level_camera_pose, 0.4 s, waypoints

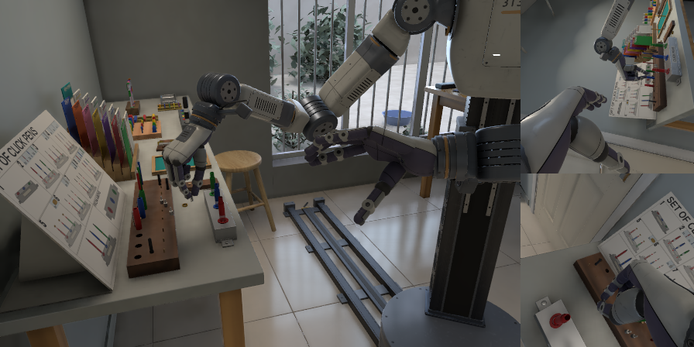R -160 345 728, -1 100 -1, -72 -1 -69, 0, tips 15 37 124, 16 54 125, 6 44 68, -10 41 61, -22 41 55. L 105 245 519, -83 52 -19, 47 49 -74, 96, tips 15 12 123, 21 -106 124, 4 -106 125, -13 -107 122, -28 -104 102. Base. Camera 453, -1 39 92, 100 4 0
R460586432499600499428499431000t500500500i500500500m500500500r500500500l500500500 L526561380417552481547549426096t500500500i500500500m500500500r500500500l500500500 B500500500

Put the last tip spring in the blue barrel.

R470583447500600500445500416000t500503498i500498499
